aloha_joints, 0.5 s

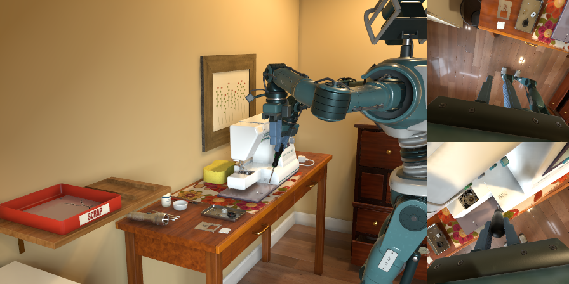R joints 80 36 -93 98 -117 77 -93, 523 -147 953, 31 -5 -95, -34 -94 -6, 25. L joints 92 77 -80 122 97 -100 46, 358 328 1096, 1 0 -100, 1 -100 0, 24. Torso joints 467. Base. Camera -138 1598 1382, 48 -85 -21, -87 -49 -2
[1.607, 1.347, -1.394, 2.137, 1.691, -1.737, 0.808, 0.22, 1.395, 0.622, -1.627, 1.713, -2.042, 1.346, -1.618, 0.23, 0.467, 0.000, 0.000, 0.000]

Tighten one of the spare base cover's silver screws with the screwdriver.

[1.606, 1.346, -1.394, 2.135, 1.691, -1.737, 0.807, 0.23, 1.265, 0.620, -1.463, 1.707, -2.110, 1.426, -0.568, 0.00, 0.467, 0.000, 0.000, 0.000]
